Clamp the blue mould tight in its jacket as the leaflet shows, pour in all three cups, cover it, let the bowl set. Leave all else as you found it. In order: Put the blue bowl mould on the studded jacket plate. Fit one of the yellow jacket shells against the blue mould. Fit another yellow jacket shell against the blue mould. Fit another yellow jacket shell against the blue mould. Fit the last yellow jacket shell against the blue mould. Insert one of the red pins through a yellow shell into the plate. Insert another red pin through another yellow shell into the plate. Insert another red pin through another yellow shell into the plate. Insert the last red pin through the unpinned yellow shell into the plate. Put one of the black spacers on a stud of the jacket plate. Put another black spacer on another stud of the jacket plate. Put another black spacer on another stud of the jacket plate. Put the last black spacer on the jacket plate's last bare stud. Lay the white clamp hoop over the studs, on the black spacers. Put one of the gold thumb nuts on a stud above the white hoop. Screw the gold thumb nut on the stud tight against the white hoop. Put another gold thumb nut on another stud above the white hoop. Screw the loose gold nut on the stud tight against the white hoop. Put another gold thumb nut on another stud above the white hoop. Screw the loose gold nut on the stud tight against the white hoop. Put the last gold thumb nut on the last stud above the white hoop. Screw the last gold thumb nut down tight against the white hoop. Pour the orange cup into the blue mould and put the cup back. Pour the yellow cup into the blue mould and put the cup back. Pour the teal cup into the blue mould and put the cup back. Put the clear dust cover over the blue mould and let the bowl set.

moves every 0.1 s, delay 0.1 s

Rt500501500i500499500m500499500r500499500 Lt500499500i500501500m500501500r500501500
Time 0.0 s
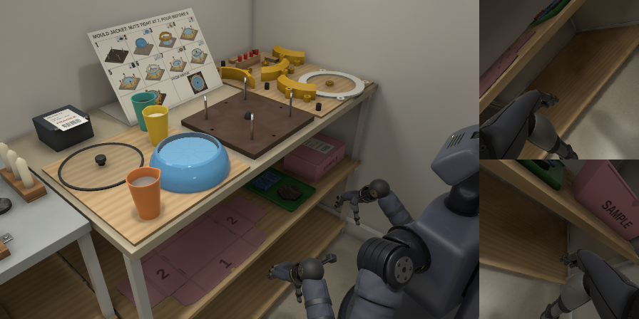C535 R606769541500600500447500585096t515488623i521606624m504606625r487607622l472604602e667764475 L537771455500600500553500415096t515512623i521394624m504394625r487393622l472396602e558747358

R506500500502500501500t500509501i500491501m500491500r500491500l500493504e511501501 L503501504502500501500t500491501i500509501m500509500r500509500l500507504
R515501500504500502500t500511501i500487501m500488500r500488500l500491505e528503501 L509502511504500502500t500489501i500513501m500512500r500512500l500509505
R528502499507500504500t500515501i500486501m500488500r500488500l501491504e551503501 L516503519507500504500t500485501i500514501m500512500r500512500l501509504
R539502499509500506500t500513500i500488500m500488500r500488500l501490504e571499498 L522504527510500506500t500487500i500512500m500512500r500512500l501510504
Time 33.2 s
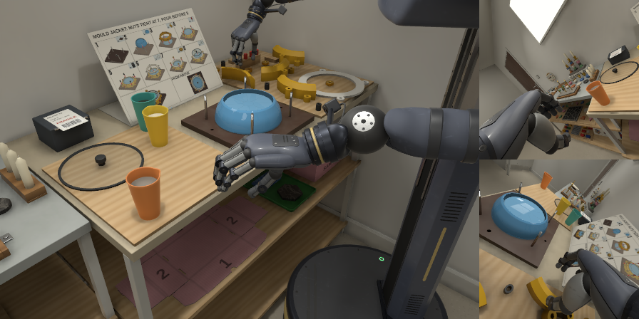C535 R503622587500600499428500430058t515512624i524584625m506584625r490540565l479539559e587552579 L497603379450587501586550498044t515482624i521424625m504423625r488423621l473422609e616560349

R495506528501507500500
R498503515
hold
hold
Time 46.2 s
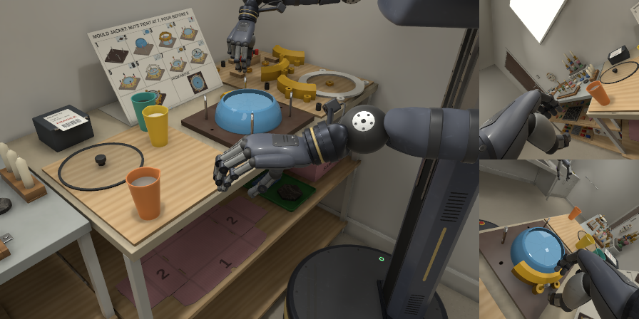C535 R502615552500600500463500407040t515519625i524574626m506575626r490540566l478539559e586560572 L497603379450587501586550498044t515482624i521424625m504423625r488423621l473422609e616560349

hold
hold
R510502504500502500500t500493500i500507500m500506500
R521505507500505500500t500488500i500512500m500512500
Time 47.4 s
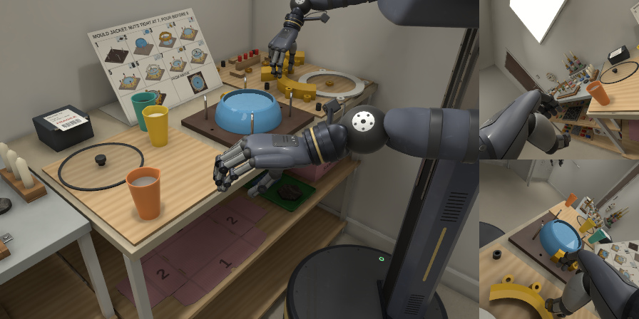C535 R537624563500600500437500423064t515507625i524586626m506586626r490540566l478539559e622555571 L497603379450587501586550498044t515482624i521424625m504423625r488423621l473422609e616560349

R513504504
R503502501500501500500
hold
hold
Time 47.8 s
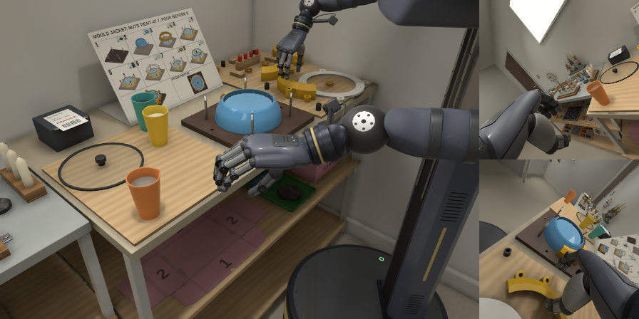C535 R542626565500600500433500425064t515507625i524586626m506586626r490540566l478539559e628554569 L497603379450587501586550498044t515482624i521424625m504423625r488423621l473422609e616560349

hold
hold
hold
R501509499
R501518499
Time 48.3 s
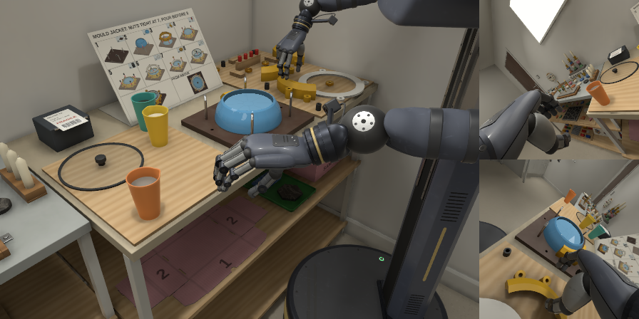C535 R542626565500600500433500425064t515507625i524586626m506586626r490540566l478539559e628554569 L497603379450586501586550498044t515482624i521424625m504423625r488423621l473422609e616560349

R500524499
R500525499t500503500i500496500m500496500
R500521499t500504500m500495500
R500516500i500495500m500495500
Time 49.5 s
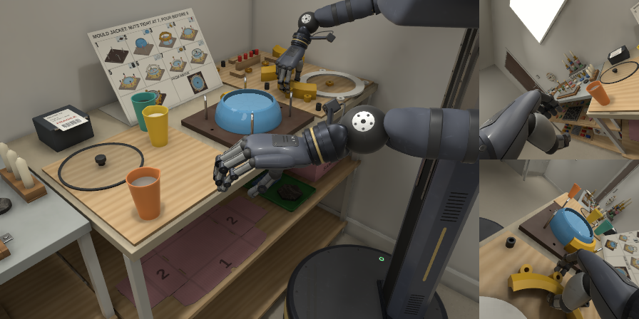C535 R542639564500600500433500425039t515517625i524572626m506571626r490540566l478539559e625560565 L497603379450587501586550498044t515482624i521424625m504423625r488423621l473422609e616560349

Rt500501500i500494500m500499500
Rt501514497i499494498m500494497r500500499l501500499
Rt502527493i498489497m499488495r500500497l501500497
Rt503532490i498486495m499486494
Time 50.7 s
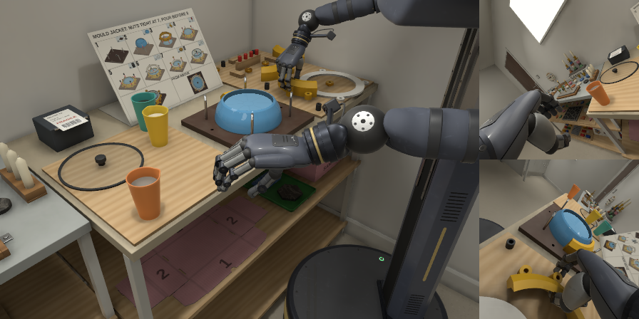C535 R542638564500600500433500425031t515523623i525569625m506568625r491540559l479539553e626559565 L497603379450587501586550498044t515482624i521424625m504423625r488423621l473422609e616560349

R493462495500501500500t502527491i497484495m499484493r499501498l500501499
R484463489500505500500t503531490i497482495m499482493
R475469483499509500500r500501499l500501499
R467477478499512501500t503530490i498482494r500502499
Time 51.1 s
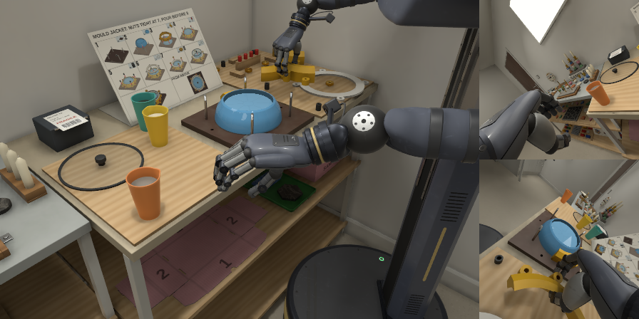C535 R537621561500600500430500429031t515523623i524569625m506568625r490542556l478541551e627554569 L497603379450586501586550498044t515482624i521424625m504423625r488423621l473422609e616560349

R461485474500513501500m500482492
R459489471500514501500
R458490471499514502500e473526488
R459490471499514502500e471529482
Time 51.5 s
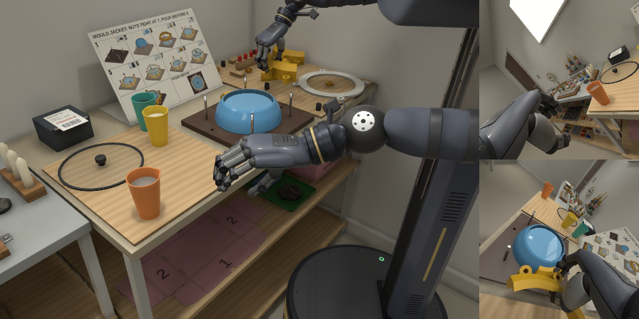C535 R520615549499600500417499444030t515523623i525569625m507568625r490543556l478541551e619559569 L497603379450587501586550498044t515482624i521424625m504423625r488423621l473422609e616560349

R459490471499514501500e468529479
R459490471499514501500
R459491471499514502500
R459491472500513502500
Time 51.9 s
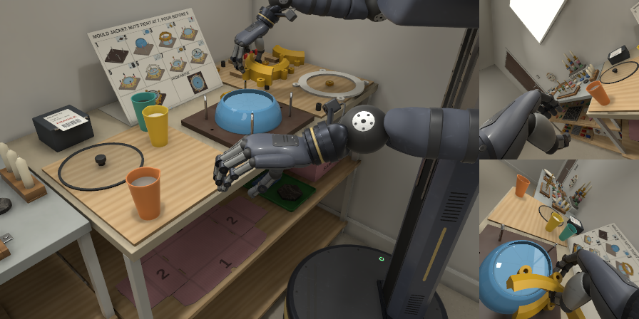C535 R502611537497600499407497463030t515523623i525569625m507568625r490543556l478541551e605571561 L497603379450587501586550498044t515482624i521424625m504423625r488423621l473422609e616560349

R460491472500513501500
R460491472500514501500
R460492472499514501500
R466498475499512501500
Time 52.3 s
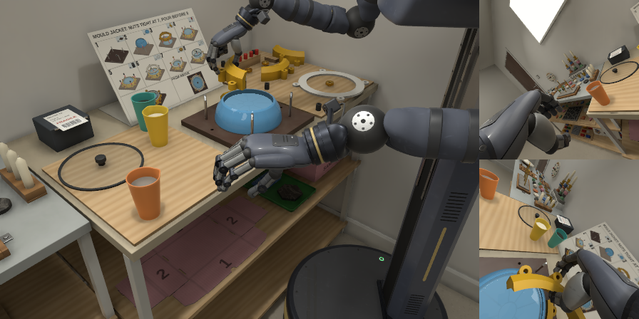C535 R484608525495600499402495483030t515523623i525569625m507568625r490543556l478541551e587580547 L497603379450587501586550498044t515482624i521424625m504423625r488423621l473422609e616560349

R474507481500509501500
R485515489500505501500
R494517496
R499511500
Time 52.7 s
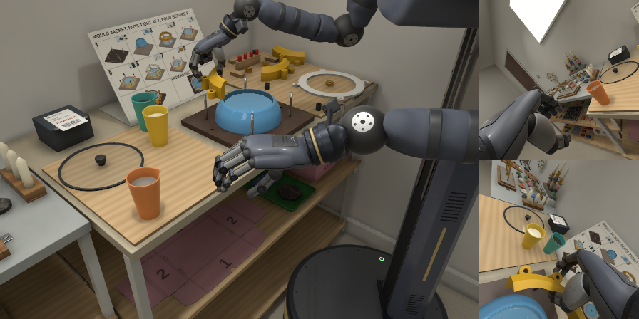C535 R474612517494600499400494494030t515523623i525569625m507568625r490543556l478541551e577583536 L497603379450587501587550498044t515482624i521424625m504423625r488423621l473422609e616560349

hold
R501500500
hold
hold
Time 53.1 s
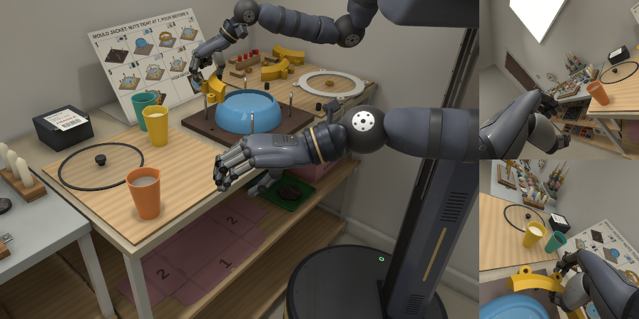C535 R474614518494600499400493494030t515523623i525569625m507568625r490543556l478541551e577583536 L497603379450587501586550498044t515482624i521424625m504423625r488423621l473422609e616560349

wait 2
R499501501501502499500
R499503500501503499500
R499505499501502499500
R500506500
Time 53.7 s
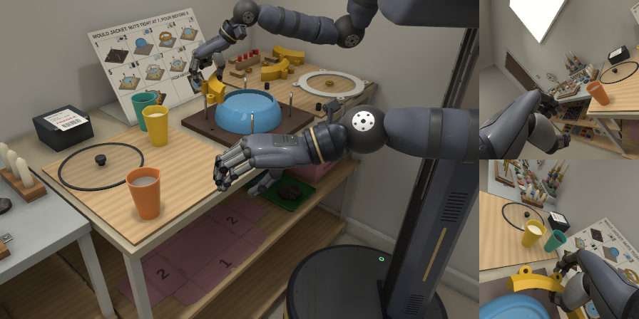C535 R473615518494600500400494496030t515523623i525569625m507568625r490543556l478541551e577584535 L497603379450587501586550498044t515482624i521424625m504423625r488423621l473422609e616560349

R500507500
R500507500t504529491i496481494
R501504500
R501501500
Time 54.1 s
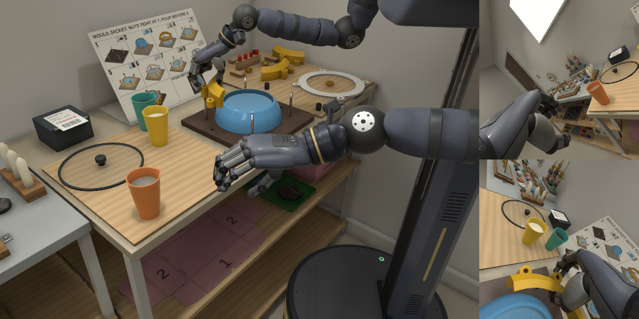C535 R473618518495600501400495497030t516523623i524569625m507568625r490543556l478541551e577584534 L497603379450587501586550498044t515482624i521424625m504423625r488423621l473422609e616560349

hold
hold
hold
hold
R500507501t501529491
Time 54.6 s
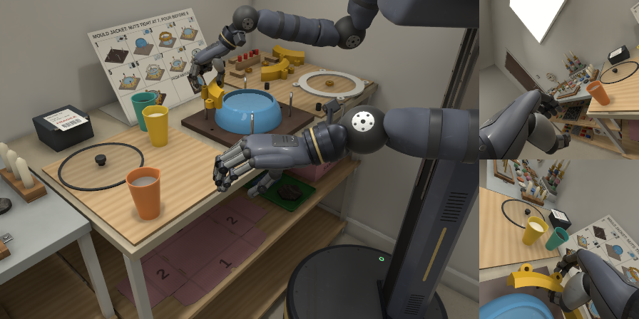C535 R473618518495600501400495497031t517523623i523569625m506568625r490543556l478541551e577584534 L497603379450587501587550498044t515482624i521424625m504423625r488423621l473422609e616560349

R500516501t501522494i499485496m499486494
R501520500t500508499i500495499m500495499
R501518500t500499500i500501500m500501500
R501511500t500498500i499502500m500502500
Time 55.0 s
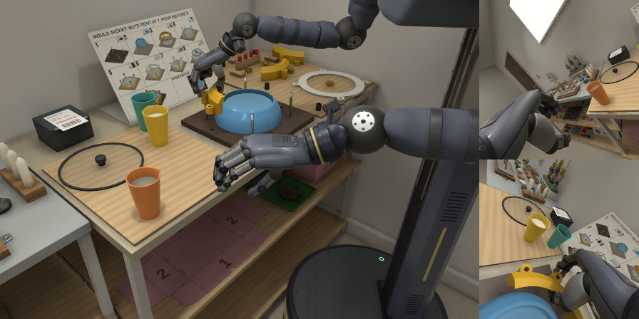C535 R473624518495600501400495497031t516523624i524570625m506569625r490543556l478541551e578584533 L497603379450587501586550498044t515482624i521424625m504423625r488423621l473422609e616560349

Rt500497500i499503500m500503500
R500499500t500497500i499504500m500503500
Rt500489500i500511499m500513499r500498504l500500503
Rt499490500i500509500m500511499r500499503l500499503
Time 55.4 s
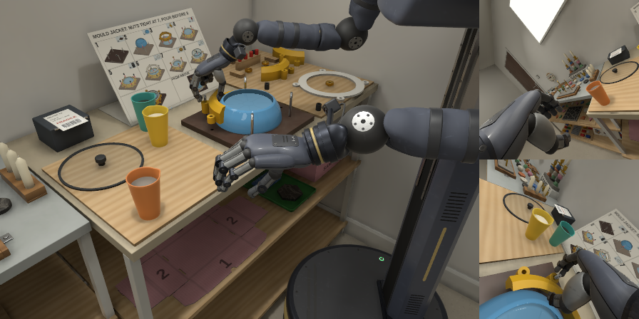C535 R474627518495600501400495497041t516517624i523573626m506572626r490543556l478541551e579585533 L497603379450587501586550498044t515482624i521424625m504423625r488423621l473422609e616560349

Rm500507500r500498507l501498506
Rr500499504l500499503
Rt499497500r500500504
Rr500500502l500500502
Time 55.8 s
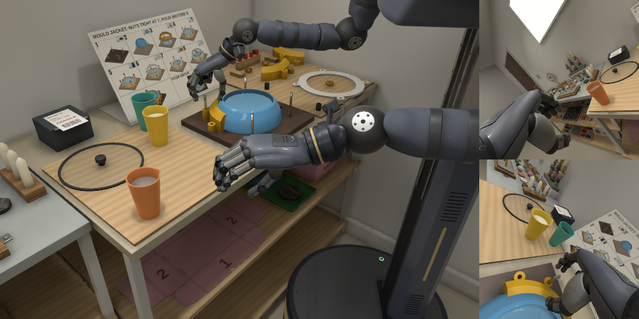C535 R473627518495600501400495497058t516510624i523583626m506583626r490541562l478540556e578584533 L497603379450587501587550498044t515482624i521424625m504423625r488423621l473422609e616560349

Rt499502501r500500502
Rr500500502
Rt500503500r500500502l501500502
Rr500499501
Rt500503500r500499501
R499498500t500504500
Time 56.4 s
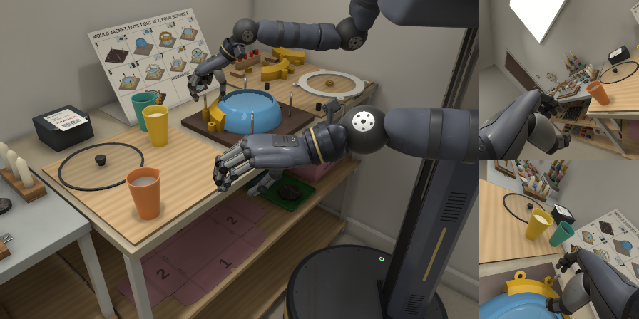C535 R473627518495600501400495497058t515509624i523583626m506582626r490541566l479540559e579585533 L497603379450587501586550498044t515482624i521424625m504423625r488423621l473422609e616560349

R499489500
R501479502t500500499i501504500m500504500
R509478512500503500500t500496500
R517482524499507499500
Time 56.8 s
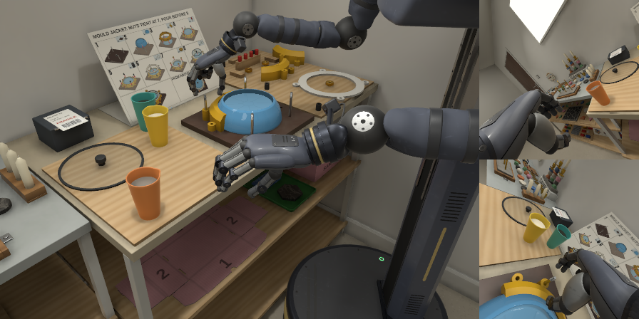C535 R474621519494600501400494497058t515511624i524585626m506584626r490540566l479540559e578584533 L497603379450587501587550498044t515482624i521424625m504423625r488423621l473422609e616560349

R524491534499509499500i500501500
R529499540500510499500
R530503541500510499500
R530503541500511499500e530498509
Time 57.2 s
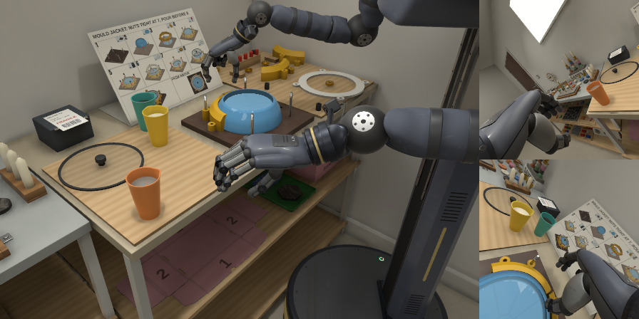C535 R485618534496600501401496511064t515507624i524586626m506586626r490540566l479540559e588584539 L497603379450587501586550498044t515482624i521424625m504423625r488423621l473422609e616560349

R530502541500511499500e529497507
R530502541500511499500
R529503542500511499500
R529503542499510499500
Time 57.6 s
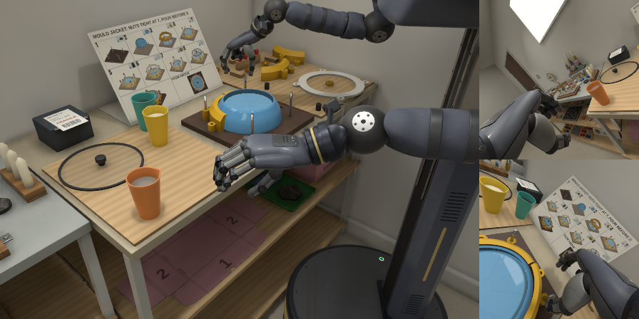C535 R498619552497600501404497527064t515507624i524586626m506586626r490540566l479540559e601582543 L497603379450587501586550498044t515482624i521424625m504423625r488423621l473422609e616560349

R530502542500510499500
R530502541500511499500
R530503541500511499500
R529503541500511499500
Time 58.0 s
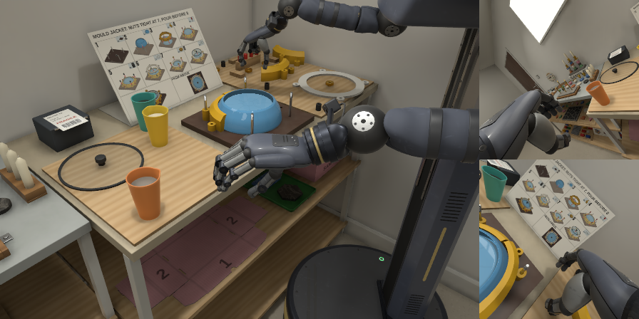C535 R511620570498600500410498543064t515507624i524586626m506586626r490540566l479540559e612579546 L497603379450587501586550498044t515482624i521424625m504423625r488423621l473422609e616560349

R529503541500511499500
R530503541500511499500
R530502541500511499500
R530502541500511499500
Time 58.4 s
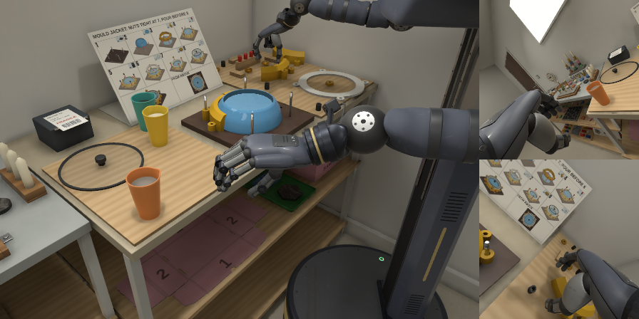C535 R525621588499600500418499557064t515507624i524586626m506586626r490540566l479540559e620575548 L497603379450587501586550498044t515482624i521424625m504423625r488423621l473422609e616560349

R529502541500510499500
R527504538500510499500
R519509527500507500500
R511513515500504500500
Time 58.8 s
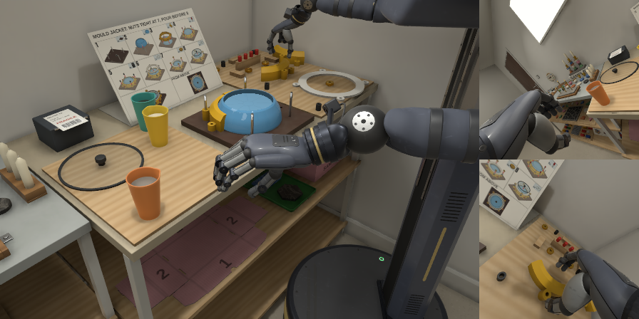C535 R537623605500600500428500569064t515507624i524586626m506586626r490540566l479540559e625572551 L497603379450586501586550498044t515482624i521424625m504423625r488423621l473422609e616560349

R504510506
hold
R500500499
hold
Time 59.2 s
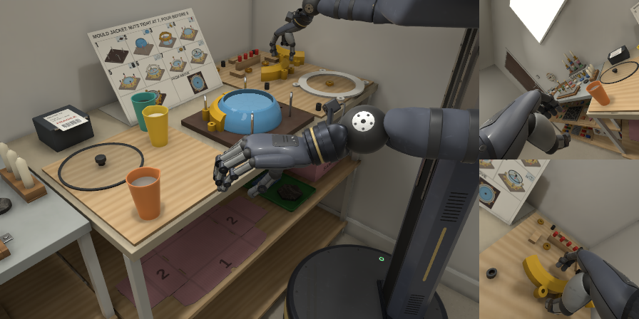C535 R538626608500600499429500570064t515507624i524586626m506586626r490540566l479540559e625572550 L497603379450587501586550498044t515482624i521424625m504423625r488423621l473422609e616560349

hold
hold
hold
R500509500
R500518499
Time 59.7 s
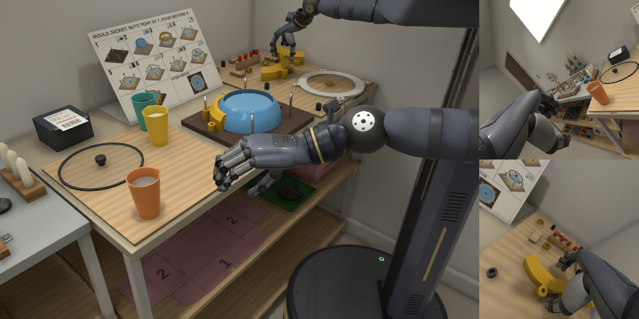C535 R539626607500600500429500570064t515507624i524586626m506586626r490540566l479540559e625572550 L497603379450587501586550498044t515482624i521424625m504423625r488423621l473422609e616560349

R500524499
R501525500t500504500i500497500m500496500
R501522500t500505500i500496500m500495500
R500516500t500505500i500496500m500495500
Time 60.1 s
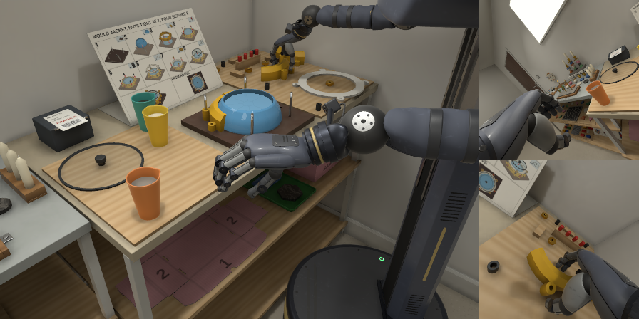C535 R539637607500600499429501570061t515509624i524585626m506584626r490540566l479540559e623574548 L497603379450587501586550498044t515482624i521424625m504423625r488423621l473422609e616560349

R500508500t500504500i500496500m500495500
R500502500t500504500i500495500m500494500
Rt500504500i500495500m500494500
Rt500504500i500495500m500494500
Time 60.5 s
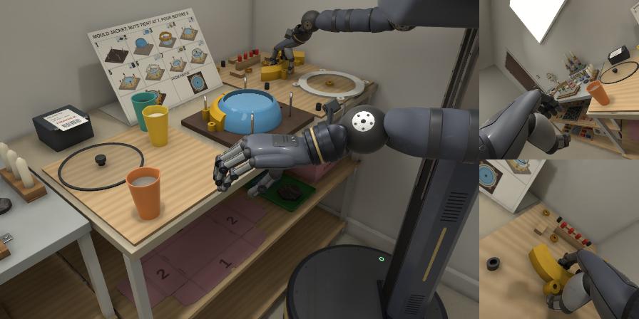C535 R539640607500600500429500570049t515514624i524579626m506577626r490540566l479540559e622575548 L497603379450587501586550498044t515482624i521424625m504423625r488423621l473422609e616560349

Rt500504500i500494500m500494500
Rt500504500i500494500m500494500
Rt500499500i500494500m500494500
Ri500494500m500497500
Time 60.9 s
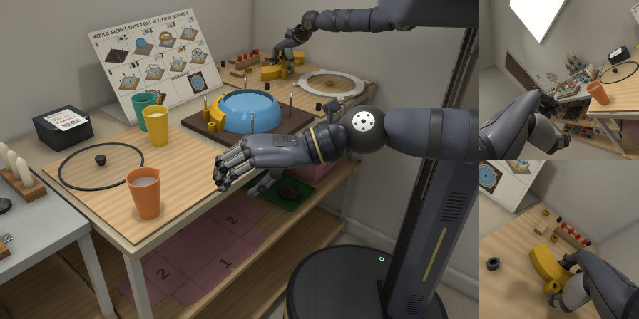C535 R539640607500600500429500570039t515517625i524572626m506570626r490540566l479540559e622575548 L497603379450587501586550498044t515482624i521424625m504423625r488423621l473422609e616560349

Ri500494500m500499499
Ri500494500
Rt501515498i499494499m500493498r500500499l500500499
Rt502529493i498489496m500486495r500500497l500500497
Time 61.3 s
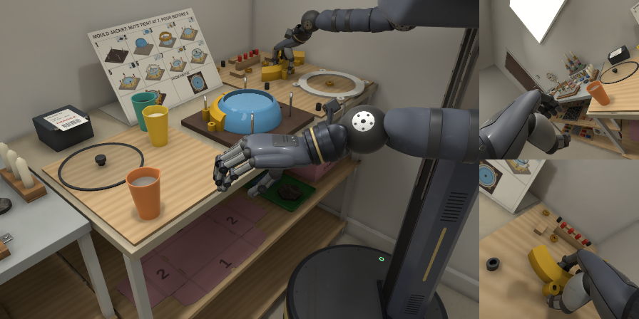C535 R539639607500600500429500570039t515514625i524567626m506569625r490540566l479540559e622575548 L497603379450587501586550498044t515482624i521424625m504423625r488423621l473422609e616560349

Rt504539488i498484494m499483493
Ri498484494r500500497
Rt504537488i498482494m499482493r500500497l501501498
Rl501501498
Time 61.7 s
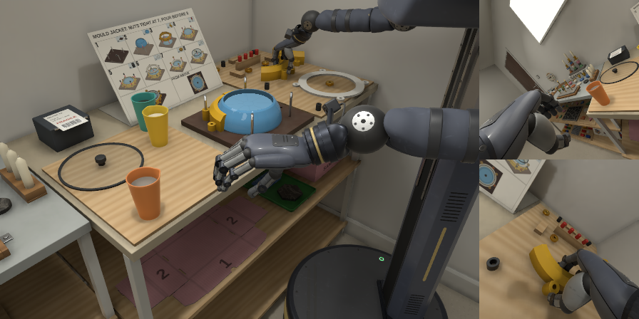C535 R539640607500600499429501570034t515518624i524567625m506566625r490540563l479540557e622575548 L497603379450587501586550498044t515482624i521424625m504423625r488423621l473422609e616560349

R500498500r500500497l501501498
R500489500r500500497l500500498
R500478497
R499474484500496500500r500501497l500500498
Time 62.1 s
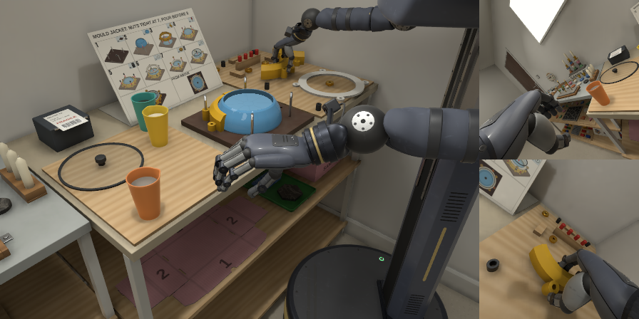C535 R539637607500600500429500570034t515518624i524567625m507566625r490540559l479541554e622575548 L497603379450587501587550498044t515482624i521424625m504423625r488423621l473422609e616560349

R499475469500491500500
R499480458500488500500
R498485452500486500500r499501499l500501499
R497487450500486500500
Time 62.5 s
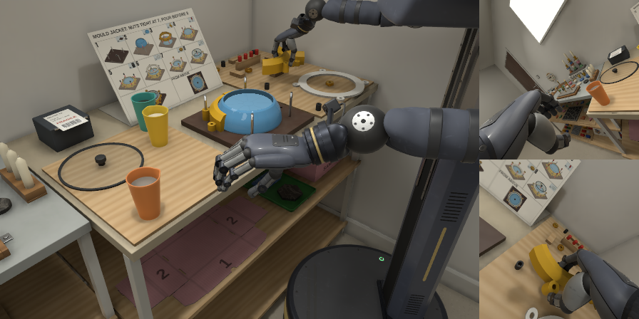C535 R538627593500600500420500560034t515518624i524567625m507566625r490541557l479541552e629572546 L497603379450587501586550498044t515482624i521424625m504423625r488423621l473422609e616560349

R497487450500486500500
R498488450500486500500r500502499
R498488450499486500500
R498487450499486500500
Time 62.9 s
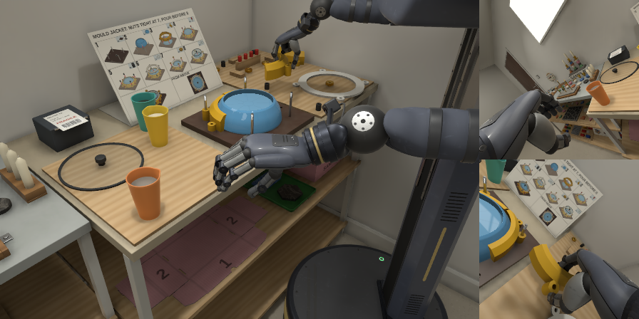C535 R537622571500600500409500541034t515518624i524567625m507566625r490542556l478542551e636570542 L497603379450587501586550498044t515482624i521424625m504423625r488423621l473422609e616560349

R498487450499486500500
R497487450500486500500
R497487450500485500500
R498487450499485500500
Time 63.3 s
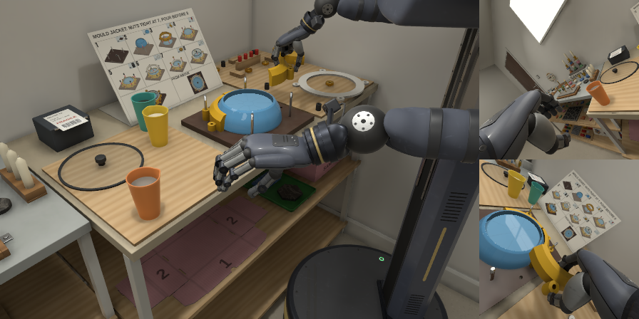C535 R536616549500600500402500521034t515518624i524567625m507566625r490543556l478542551e639569540 L497603379450587501586550498044t515482624i521424625m504423625r488423621l473422609e616560349

R498487451499486500500
R497488452500487500500
R498491456500487500500
R498501470499491500500
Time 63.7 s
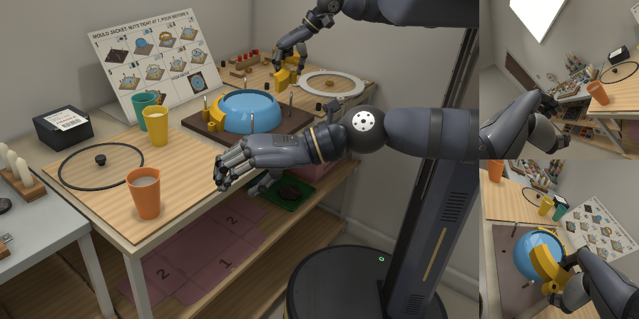C535 R535611527501600501400501500034t515518624i524567625m507566625r490543556l478542551e638570539 L497603379450587501586550498044t515482624i521424625m504423625r488423621l473422609e616560349

R499510485499496500500
R500509494
hold
hold
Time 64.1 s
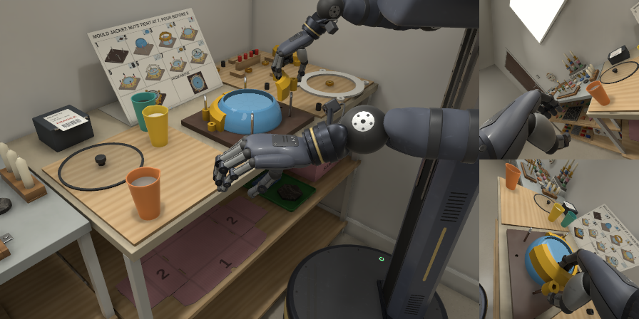C535 R534614521501600500400501494034t515518624i524567625m507566625r490543556l478542551e636572538 L497603379450587501586550498044t515482624i521424625m504423625r488423621l473422609e616560349

hold
hold
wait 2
R499501501501497500500
R498503502502496500500
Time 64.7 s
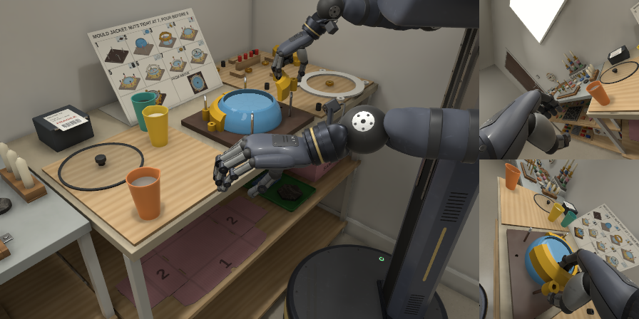C535 R534614521501600500400501494034t515518624i524567625m507566625r490543556l478542551e636572538 L497603379450587501586550498044t515482624i521424625m504423625r488423621l473422609e616560349

R498504501501497500500
R499506500
R500508500
R500508499
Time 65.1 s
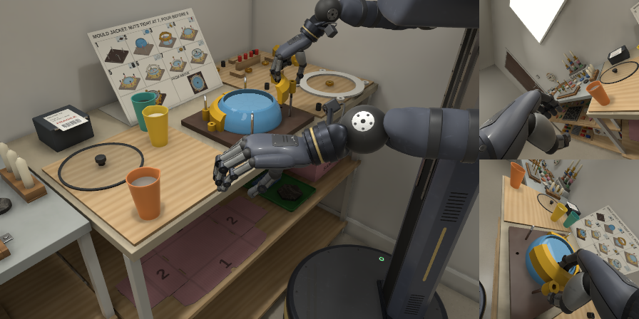C535 R534616522501600501401501490033t515518624i524567625m507566625r490543556l478542551e635572540 L497603379450587501587550498044t515482624i521424625m504423625r488423621l473422609e616560349

hold
hold
hold
R500508500
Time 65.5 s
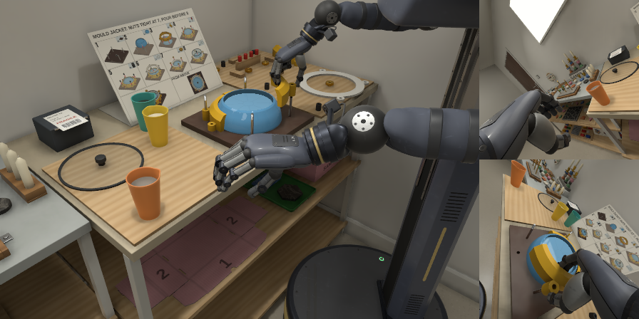C535 R534618521501600501401501490033t515518624i524567625m507566625r490543556l478542551e635572539 L497603379450587501586550498044t515482624i521424625m504423625r488423621l473422609e616560349

R500517500t503528493i498487497m499486495
R501520500t501510498i499496499m499495498
R501517500t500499500i500501500m500501500
R500510500t500498500i500502500m500502500
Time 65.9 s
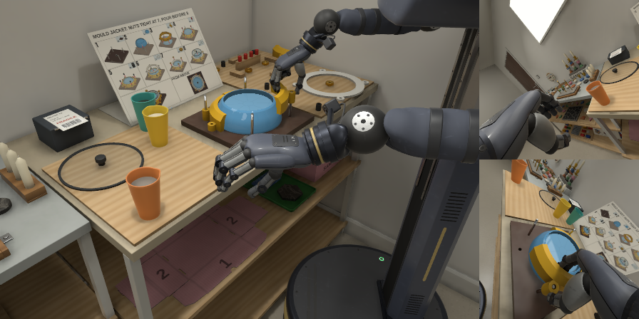C535 R534625522501600501401501490035t516517624i524568625m507567625r490543556l478542551e636572538 L497603379450587501586550498044t515482624i521424625m504423625r488423621l473422609e616560349

R500503500t500497500i500503500m500503500
Rt500497500i500504500m500504500
Rt500492499i500513499m500514499r500498504l500499502
Rt500496500i500514499m500515499r500499503l501498505
